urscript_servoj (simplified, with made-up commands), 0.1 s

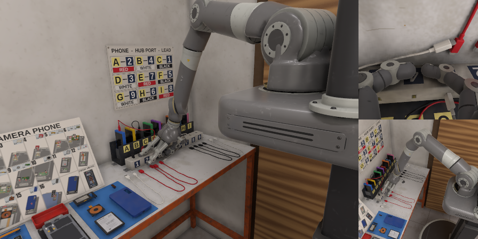R joints 23 68 7 91 39 9 -151, 678 -137 793, 32 9 -94, 1 99 10, 8, tips 0 -16 157, 30 124 157, 0 15 160, -30 132 149. Torso joints 905. Base. Camera -108 535 1267, 68 -68 -27, -72 -70 -4
servoj([0.3953, 1.1832, 0.1255, 1.5852, 0.6737, 0.1539, -2.6425])
rq_move(242)
set_thumb([0.000, -0.016, 0.157])
set_index([0.030, 0.124, 0.157])
set_middle([0.000, 0.015, 0.160])
set_ring([-0.030, 0.132, 0.149])
set_torso([0.905])
set_base([0.000, 0.000, 0.0000])

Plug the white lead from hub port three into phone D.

servoj([0.2740, 1.1974, 0.0221, 1.5701, 0.6943, 0.1466, -2.5755])
rq_move(241)
set_thumb([0.000, -0.017, 0.158])
set_index([0.030, 0.125, 0.157])
set_ring([-0.030, 0.122, 0.158])
set_base([0.000, 0.000, -0.0001])
